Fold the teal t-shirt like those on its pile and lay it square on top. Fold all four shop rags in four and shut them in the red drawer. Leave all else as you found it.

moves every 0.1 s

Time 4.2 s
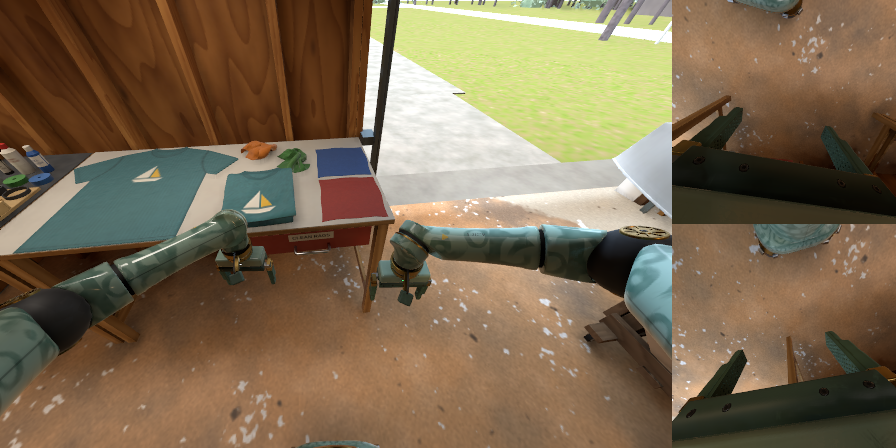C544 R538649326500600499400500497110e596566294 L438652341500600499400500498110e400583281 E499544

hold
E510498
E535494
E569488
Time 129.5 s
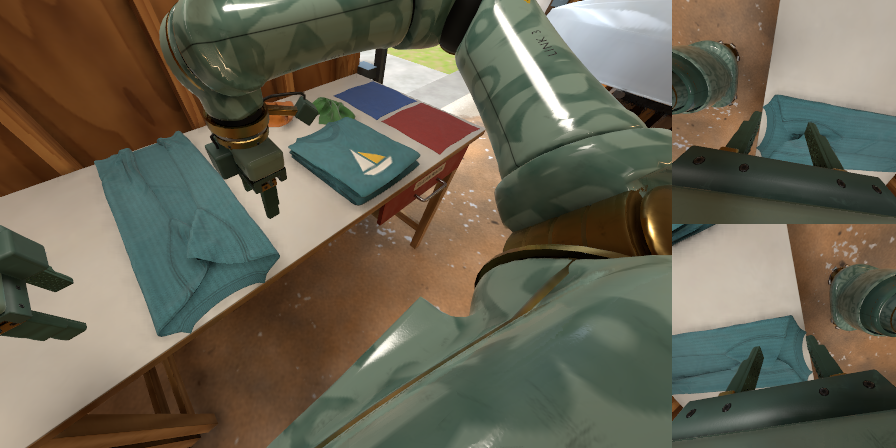C551 R468576317493599509564512424060e539517340 L416576273492599509436488576061e381519207 E460552

R500499500 L500499500 E516494
E544483
E579469
E607457
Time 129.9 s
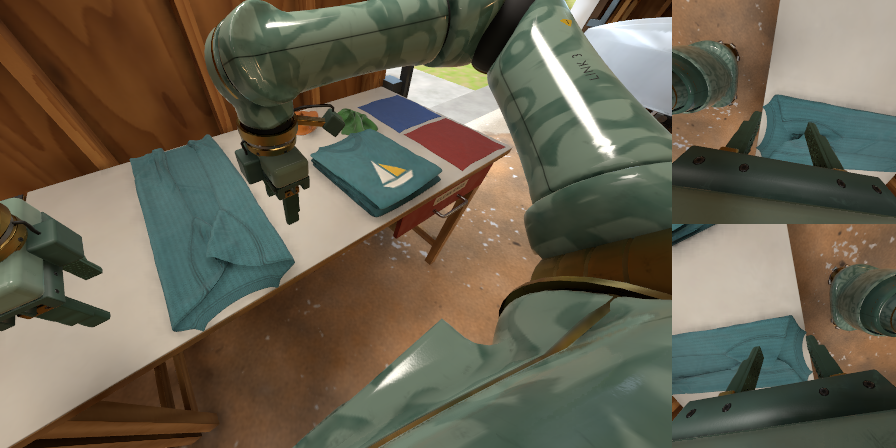C549 R477577319494599510557511419060e549518335 L420577280493599510443488581061e380520217 E465550

E620452
E614454
E589464
E554478
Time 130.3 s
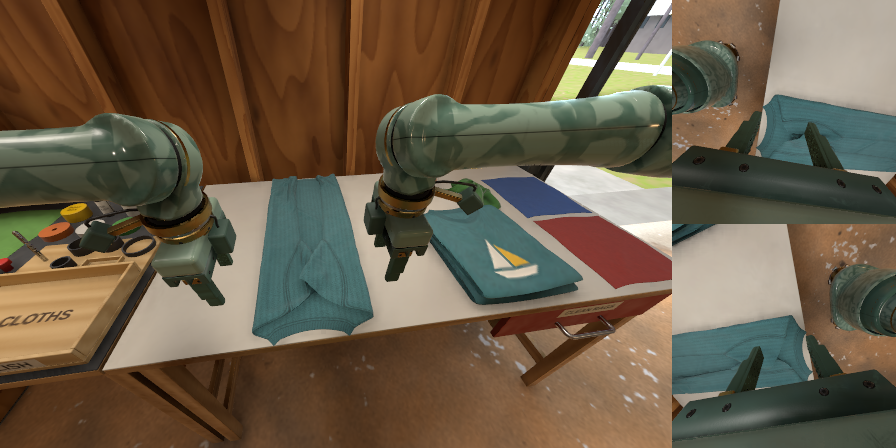C537 R525582317499599512509512401060e596523295 L456582311499599512491488599061e390524276 E495538

hold
hold
hold
hold
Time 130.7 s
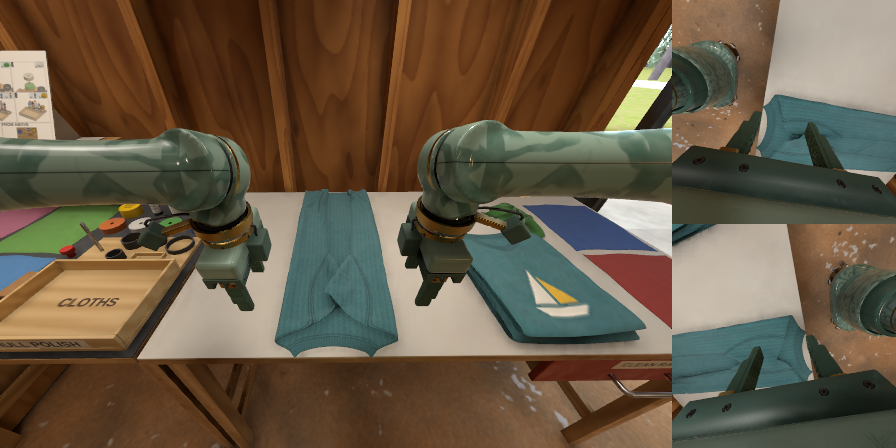C535 R533582314500599512500512401060e601523286 L464583314500599512500488599061e395525285 E500535

hold
hold
R498519502501500500500 L503518501
R495538504 L506537503
R494548505 L507547504
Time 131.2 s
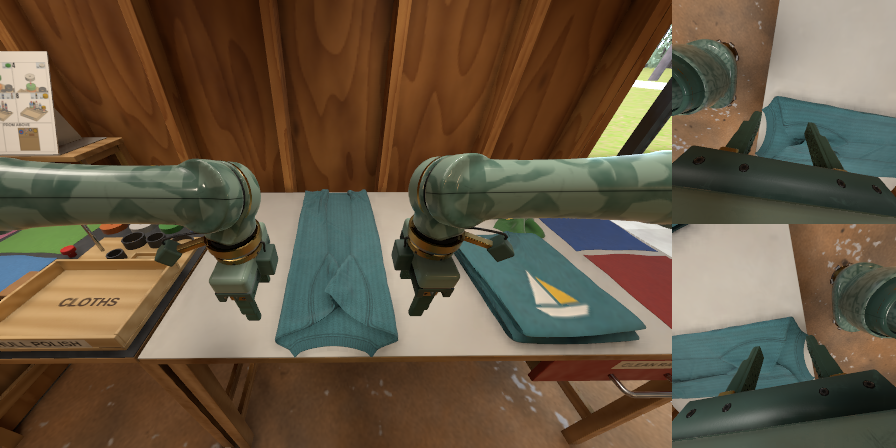C535 R531593315500599512501512401060e601528288 L465593315500599512500488599061e396530287 E500535

R494547505500500500503 L507546504500500500503
R495546504 L507546503
R494546504 L508546503
R495547505501500501500 L508546503
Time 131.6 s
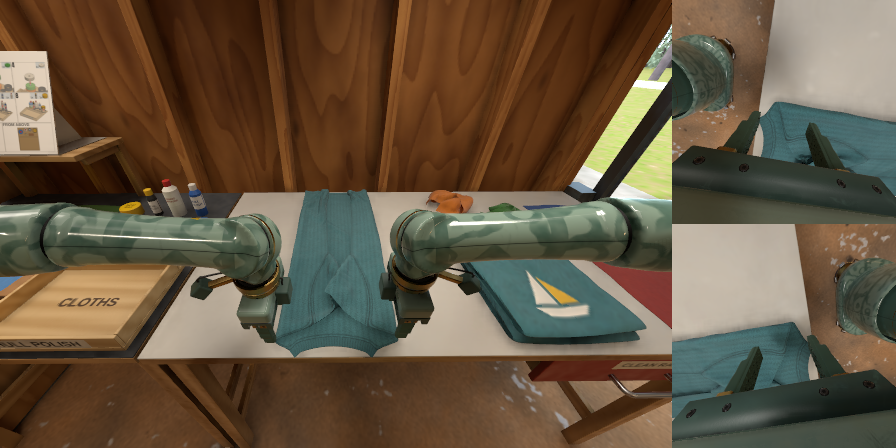C535 R529612317500599512500512401063e597540292 L468612317499599512500488599064e400542291 E500535

R495544504 L507543503500499499500
R497531502 L504530502
R499517500 L501517501
R500509500 L500510499
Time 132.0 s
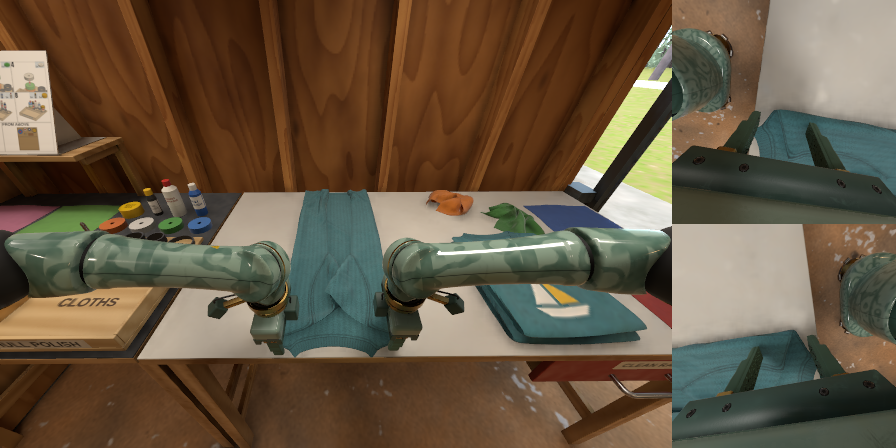C535 R528624318500599513500513401063e596550293 L469624317500599511499489599064e402551293 E500535

R500509500 L500509499
R500510500 L500509499
R500509499 L500509500
hold
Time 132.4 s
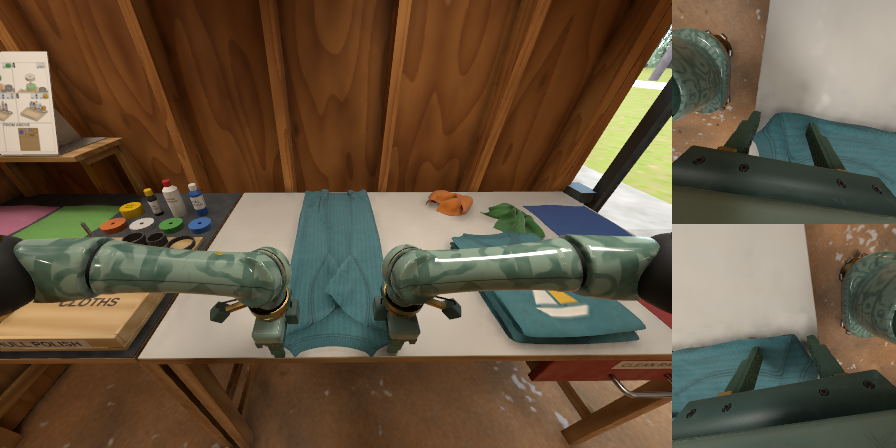C535 R528627318500599513500513401063e595552293 L469626318500599512499488599064e403553293 E500535

R500504499 L500506500
R500504500500500500496 L500506500501500500495
hold
hold
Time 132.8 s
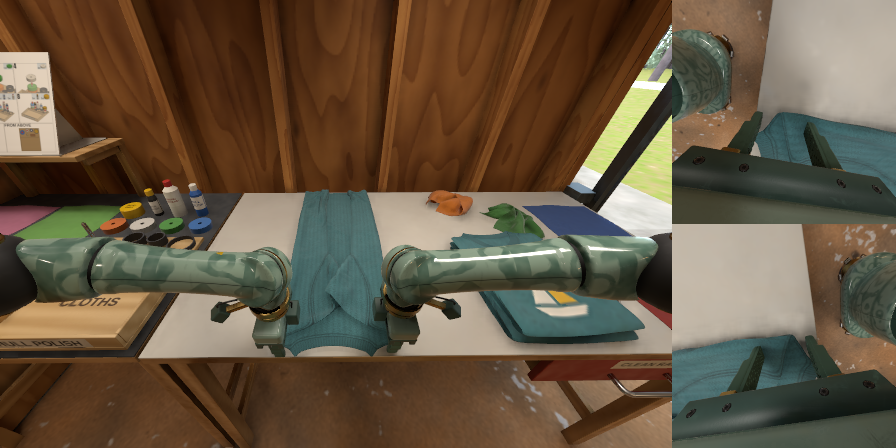C535 R528627318500599512501512401058e595552294 L469627317499599511499489599059e403553294 E500535

R500503502
R500503502501500500495 L500505503502500499494
hold
hold
hold
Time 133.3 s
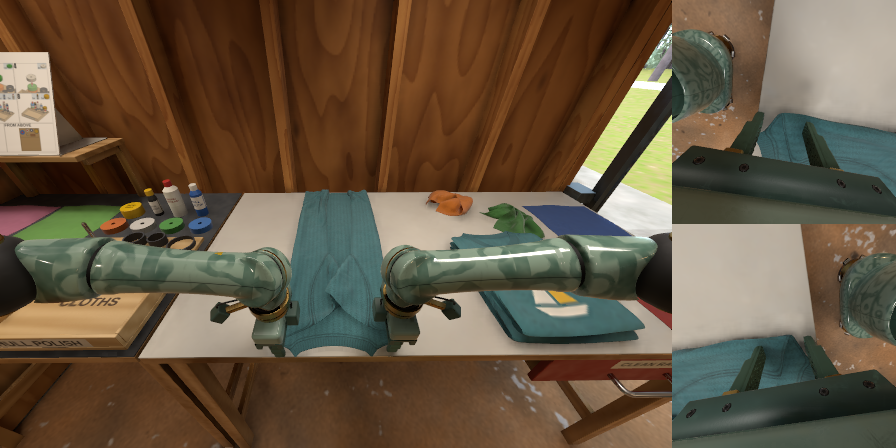C535 R528627318500599512501512401054e595552294 L469627317500599510500490599055e403553294 E500535

R500502503501500500494 L500505505502500500493
hold
R500502503501500500497 L500504507
hold
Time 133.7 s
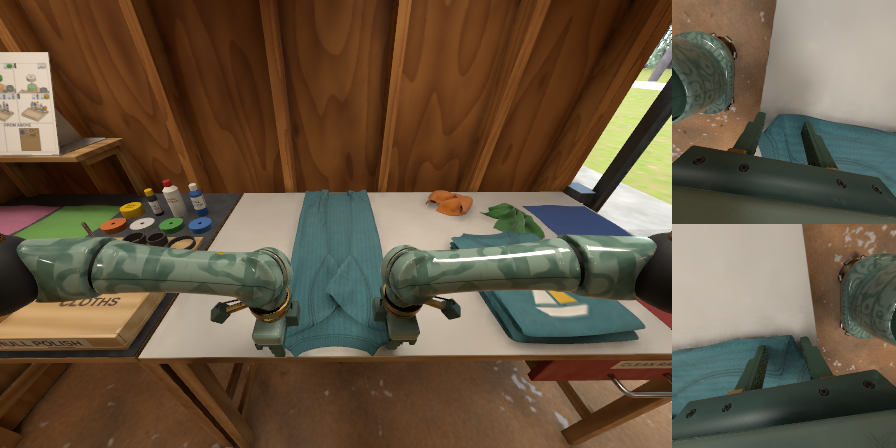C535 R528627318500599512501512401046e595552294 L470627317499600509500491600051e403553294 E500535

R500502502500500501496 L500504507504500499492
R500502503 L500504507
hold
R500501502501500500500
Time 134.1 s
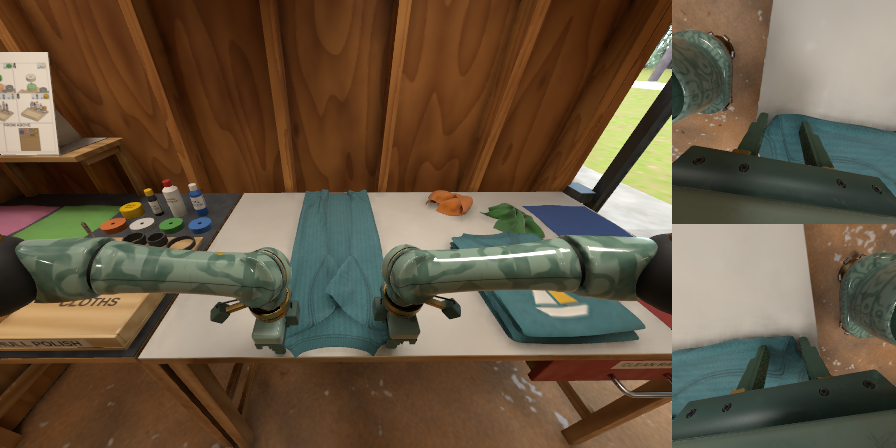C535 R528628318500599512501512401043e595553294 L469627317500599510500490599045e403553294 E500535

R500501502501500500493 L500504505502499500490
L500504505502499500490
hold
L501503503502500499500
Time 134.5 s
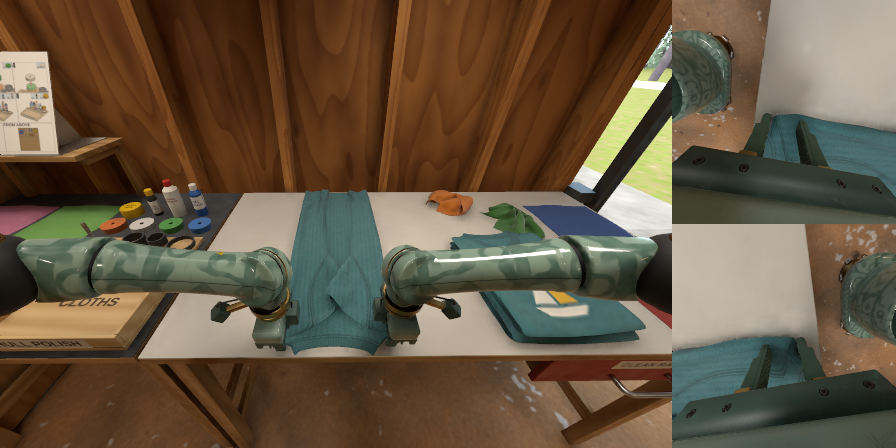C535 R528628318500599513501513401036e595553294 L469627318499599511500489599036e403553294 E500535

R500501502
R500501502500500500495 L501503503501500499495
hold
hold
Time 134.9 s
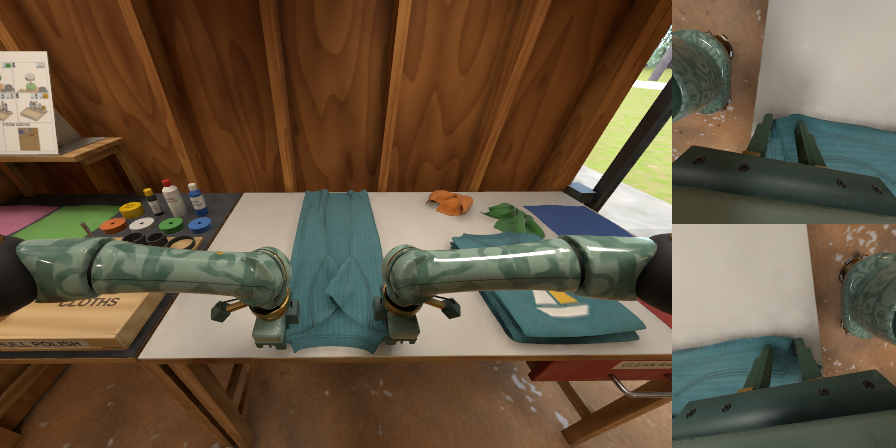C535 R528628319500599513501513401031e595553294 L469627318500599511500489599032e403553293 E500535

hold
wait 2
L500500500500500500500
hold
hold
